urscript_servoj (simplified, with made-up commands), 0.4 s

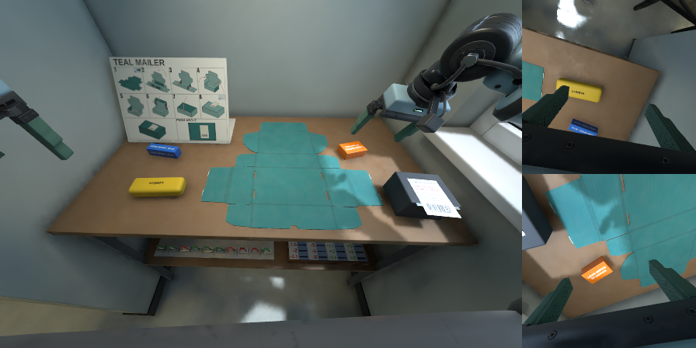R joints 135 59 -92 101 -90 80 -129, 575 -319 188, 33 9 -94, 12 98 14, 110. L joints 133 68 -75 105 102 -115 41, 450 390 256, 0 0 -100, 0 100 0, 110. Torso joints 357. Base. Head -2 49. Camera 209 -3 456, 66 -3 -75, -4 -100 0
right: servoj([2.3501, 1.0318, -1.6093, 1.7662, -1.5683, 1.4040, -2.2562])
right: rq_move(0)
left: servoj([2.3251, 1.1794, -1.3014, 1.8302, 1.7887, -1.9996, 0.7113])
left: rq_move(0)
set_torso([0.357])
set_base([0.000, 0.000, 0.0000])
set_head([-0.0395, 0.8490])

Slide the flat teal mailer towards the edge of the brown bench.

right: servoj([2.3394, 1.0520, -1.5909, 1.7568, -1.6521, 1.4820, -2.3504])
left: servoj([2.3242, 1.1795, -1.3019, 1.8303, 1.7881, -1.9989, 0.7109])
set_base([0.000, 0.000, -0.0001])
set_head([-0.0382, 0.8487])
